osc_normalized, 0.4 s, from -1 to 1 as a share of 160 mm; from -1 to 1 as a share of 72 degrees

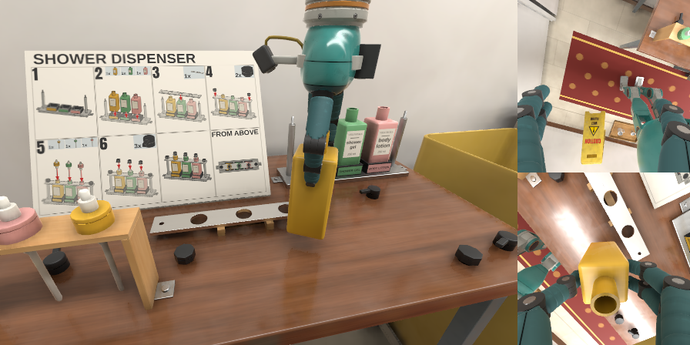R 401 -230 139, 1 1 -100, 71 -70 0, 46, tips 0 -31 145, 12 32 146, -12 32 146. L 343 380 352, 0 0 -100, 0 -100 0, 126, tips 0 75 145, 12 -74 147, -12 -74 147. Base. Head -27 27. Camera 190 -42 264, 79 -40 -45, -45 -89 0

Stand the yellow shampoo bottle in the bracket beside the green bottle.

[0.200, -0.300, 0.069, 0.006, 0.004, -0.535, 0.50, 0.000, 0.000, 0.000, 0.000, 0.000, 0.000, 0.000, 0.000, 0.000, 0.000, 0.000, 0.000, 0.000, 0.000, 0.000, -1.00, 0.000, 0.000, 0.000, 0.000, 0.000, 0.000, 0.000, 0.000, 0.000, 0.000, 0.000, 0.000, 0.000, 0.000]
